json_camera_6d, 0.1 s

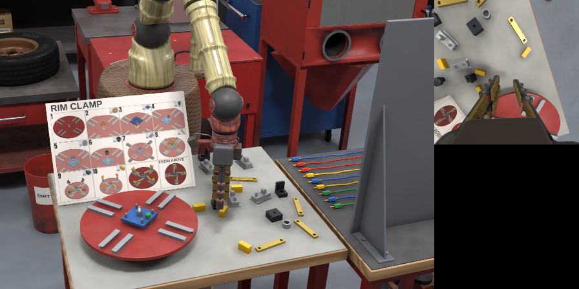R 9 144 1697, -5 89 46, -4 46 -89, 33. Base. Camera 1041, 4 -88 -47
{"arm": {"position": [0.009, 0.144, 1.697], "rotation": [0.998, 0.066, -0.014, -0.043, 0.460, -0.887], "gripper": 0.033}, "base": [0.000, 0.000, 0.000]}

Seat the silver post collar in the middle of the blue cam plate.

{"arm": {"position": [0.068, 0.147, 1.713], "rotation": [0.989, -0.019, 0.148, 0.140, 0.464, -0.875], "gripper": 0.033}, "base": [0.000, 0.000, 0.000]}
